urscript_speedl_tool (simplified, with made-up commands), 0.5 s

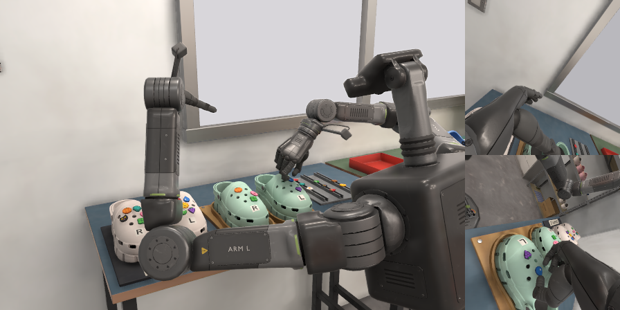R 158 391 1104, -22 95 24, -63 5 -78, 13, tips 17 27 107, 17 66 108, 6 44 74, -10 40 66, -22 39 60. L -100 151 991, 58 38 72, 77 3 -64, 96, tips 15 12 123, 21 -106 124, 4 -106 125, -13 -107 122, -28 -104 102. Base. Camera 509, -1 27 96, 100 3 0

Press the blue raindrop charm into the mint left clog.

right: speedl(in_tool([0.010, -0.003, 0.002, 0.00, -0.02, 0.74]), a=5)
right: rq_move(222)
right: set_thumb([0.000, 0.000, 0.000])
right: set_index([0.000, 0.000, 0.000])
right: set_middle([0.000, 0.000, 0.000])
right: set_ring([0.000, 0.000, 0.000])
right: set_little([0.000, 0.000, 0.000])
left: speedl(in_tool([0.000, 0.000, 0.000, 0.00, 0.00, 0.00]), a=5)
left: rq_move(0)
left: set_thumb([0.000, 0.000, 0.000])
left: set_index([0.000, 0.000, 0.000])
left: set_middle([0.000, 0.000, 0.000])
left: set_ring([0.000, 0.000, 0.000])
left: set_little([0.000, 0.000, 0.000])
set_base([0.000, 0.000, 0.000])
